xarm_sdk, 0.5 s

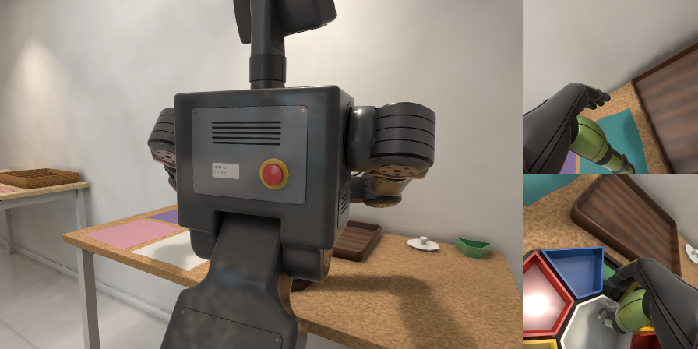R 309 84 32, -9 1 -100, 97 -23 -9, 23, tips 15 28 125, 23 65 126, 6 66 125, -10 41 63, -22 40 58. L 546 198 210, 0 0 -100, -100 0 0, 96, tips 15 12 123, 21 -106 124, 4 -106 125, -13 -107 122, -28 -104 102. Base. Camera -499 -218 386, 91 40 -14, 40 -91 1
right.set_servo_cartesian([308.7, 84.1, 31.9, -175.0, 0.4, 76.7])
right.set_gripper_position(201)
right.move_thumb(14.7, 27.8, 124.7)
right.move_index(23.3, 65.3, 125.6)
right.move_middle(5.8, 65.6, 125.1)
right.move_ring(-10.0, 41.1, 63.2)
right.move_little(-21.8, 39.8, 57.8)
left.set_servo_cartesian([546.3, 197.7, 210.1, 179.9, -0.1, -90.0])
left.set_gripper_position(850)
left.move_thumb(15.0, 12.0, 123.1)
left.move_index(21.1, -105.7, 124.2)
left.move_middle(4.0, -106.2, 125.3)
left.move_ring(-12.6, -106.9, 121.5)
left.move_little(-28.1, -104.4, 102.2)
base.move(0.0, 0.0, 0.0)

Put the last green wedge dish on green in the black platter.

right.set_servo_cartesian([309.0, 83.1, 61.0, -174.9, 0.2, 76.8])
right.move_thumb(14.7, 27.6, 124.7)
right.move_index(23.4, 65.4, 125.6)
right.move_middle(5.9, 66.3, 125.2)
right.move_ring(-10.0, 40.0, 65.5)
right.move_little(-21.5, 38.6, 59.7)
left.set_servo_cartesian([546.3, 197.6, 210.1, 179.8, 0.0, -90.0])
